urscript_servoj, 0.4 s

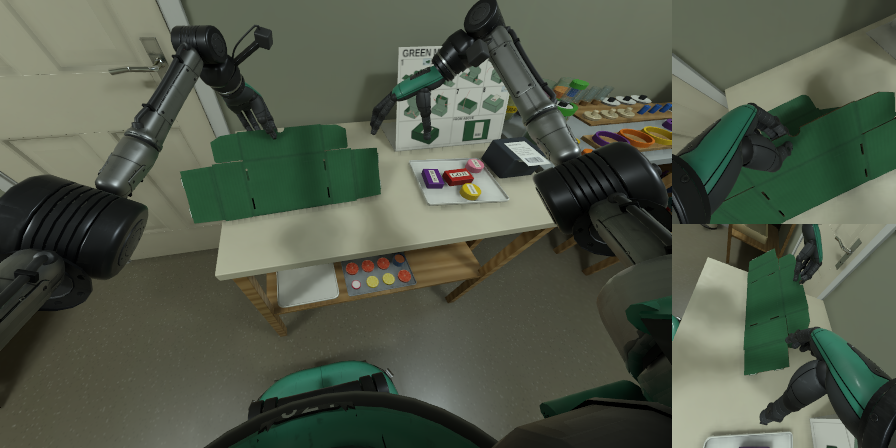R joints 75 38 -37 60 86 -96 -48, 601 -271 184, -13 1 -99, 42 91 -4, 96, tips 15 -15 122, 21 110 122, 4 110 124, -13 110 120, -27 104 103. L joints 77 4 -35 49 42 -82 33, 683 36 154, -25 -33 -91, -96 0 27, 0, tips 18 -47 120, 22 -58 125, 5 -56 124, -13 -55 121, -27 -57 109. Torso joints 233. Base. Head -11 45. Camera 139 -15 475, 59 -14 -80, -19 -98 3
servoj([1.3125, 0.6610, -0.6469, 1.0495, 1.4931, -1.6694, -0.8458]) # right
rq_move(0) # right
set_thumb([0.015, -0.015, 0.122]) # right
set_index([0.021, 0.110, 0.122]) # right
set_middle([0.004, 0.110, 0.124]) # right
set_ring([-0.013, 0.110, 0.120]) # right
set_little([-0.027, 0.104, 0.103]) # right
servoj([1.3489, 0.0755, -0.6141, 0.8488, 0.7260, -1.4359, 0.5759]) # left
rq_move(255) # left
set_thumb([0.018, -0.047, 0.120]) # left
set_index([0.022, -0.058, 0.125]) # left
set_middle([0.005, -0.056, 0.124]) # left
set_ring([-0.013, -0.055, 0.121]) # left
set_little([-0.027, -0.057, 0.109]) # left
set_torso([0.233])
set_base([0.000, 0.000, 0.0000])
set_head([-0.1932, 0.7835])

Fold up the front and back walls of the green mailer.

servoj([1.0996, 0.8534, -0.5684, 1.3475, 1.5520, -1.4661, -0.3741]) # right
set_thumb([0.015, -0.020, 0.118]) # right
set_index([0.021, 0.113, 0.120]) # right
set_middle([0.004, 0.114, 0.122]) # right
set_ring([-0.013, 0.114, 0.118]) # right
set_little([-0.028, 0.112, 0.097]) # right
servoj([1.3700, 0.0524, -0.6149, 0.7724, 0.7227, -1.4122, 0.5618]) # left
set_thumb([0.019, -0.068, 0.109]) # left
set_index([0.020, -0.040, 0.117]) # left
set_middle([0.005, -0.049, 0.121]) # left
set_ring([-0.012, -0.051, 0.120]) # left
set_little([-0.026, -0.056, 0.109]) # left
set_torso([0.234])
set_base([0.000, 0.000, -0.0005])
